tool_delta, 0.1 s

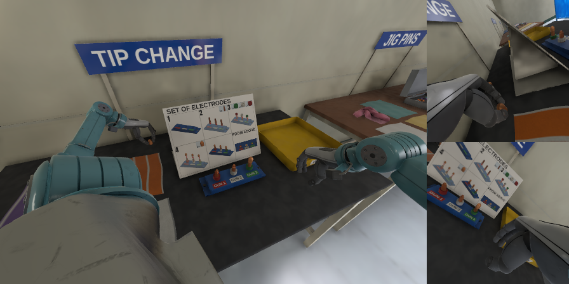R 294 386 310, 0 100 0, -13 0 99, 35, tips 15 22 124, 21 71 125, 4 72 125. L -304 455 573, 24 97 -8, -69 12 -71, 11, tips 15 -32 124, 21 -59 125, 4 -58 124. Base. Head 53 39. Camera 543, 0 63 78, 100 0 0

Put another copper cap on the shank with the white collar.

R500500500500500500501t500500500i500500500m500500500 L527524491498500503489t502488496i499509497m500503499 B500500500 E500500
